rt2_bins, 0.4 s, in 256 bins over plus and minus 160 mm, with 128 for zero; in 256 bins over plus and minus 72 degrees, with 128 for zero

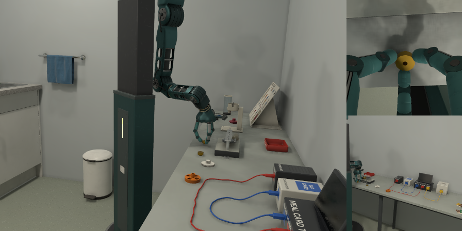R 177 -202 33, 1 -1 -100, -98 -18 -1, 25, tips 0 -20 153, 19 11 153, -18 10 153. Base. Camera -785 -1303 453, 56 80 -21, 83 -56 4

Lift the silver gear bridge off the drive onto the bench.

0 145 97 186 129 128 129 160 128 116 128 138 134 128 117 134 128 128 128 128
